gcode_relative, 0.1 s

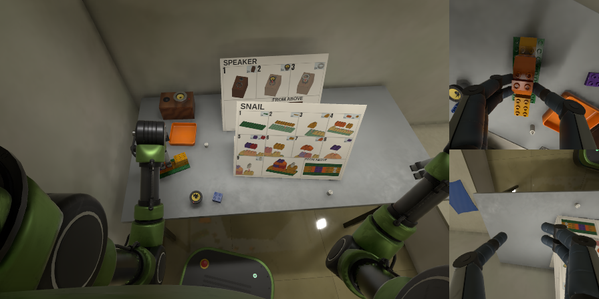R 474 -492 1012, 24 -11 -97, -31 93 -18, 56, tips 0 -37 146, 12 36 147, -12 36 146. L 436 317 831, -10 -4 -99, 82 56 -10, 25, tips 0 19 143, 12 -23 146, -12 -23 146. Base. Head 12 59. Camera 100 13 1560, 50 11 -86, 21 -98 0

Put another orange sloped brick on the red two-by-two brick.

T1 G91 G1 X-0.3 Y-0.2 Z0.0 A0.0 B0.0 C0.0 S56.2
T2 G91 G1 X0.0 Y0.0 Z0.0 A0.0 B0.0 C0.0 S9.6
